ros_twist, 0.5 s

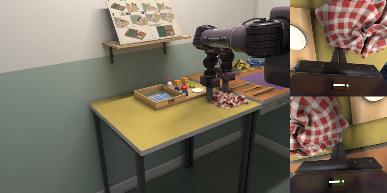R 568 -198 26, 0 0 -100, 99 -14 0, 2. L 543 -40 26, 0 0 -100, -100 -1 0, 2. Base. Camera -387 918 539, 81 -46 -35, -51 -86 -6

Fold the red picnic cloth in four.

right_twist: {linear: {x: -0.027, y: 0.007, z: 0.071}, angular: {x: 0.08, y: -0.01, z: 0.34}}
right_gripper: {position: 0.006}
left_twist: {linear: {x: -0.005, y: 0.050, z: 0.073}, angular: {x: -0.09, y: -0.01, z: 0.08}}
left_gripper: {position: 0.006}
cmd_vel: {linear: {x: 0.000, y: 0.000}, angular: {z: 0.000}}
